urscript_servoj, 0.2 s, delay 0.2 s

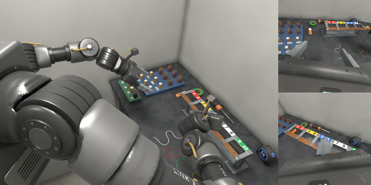R joints -14 58 -14 110 15 -49 47, 498 -570 189, 78 -40 -49, -32 -92 24, 0. L joints 61 -18 -66 42 -38 -17 -133, 600 -282 218, 28 -72 -63, -93 -36 0, 110. Torso joints 934. Camera -110 -425 813, 72 18 -67, 25 -97 0
servoj([-0.2394, 1.0182, -0.2363, 1.9252, 0.2641, -0.8608, 0.8242]) # right
rq_move(255) # right
servoj([1.0569, -0.3218, -1.1480, 0.7401, -0.6606, -0.2910, -2.3149]) # left
rq_move(0) # left
set_torso([0.934])

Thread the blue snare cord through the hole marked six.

sync()
